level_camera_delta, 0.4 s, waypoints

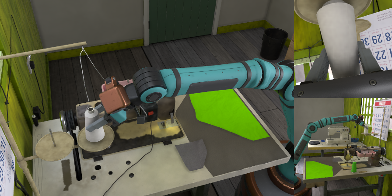R -180 676 661, -82 57 -9, 11 0 -99, 48. Camera 1077, -1 66 75, 100 1 0

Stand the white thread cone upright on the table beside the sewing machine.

R512407502500500499492
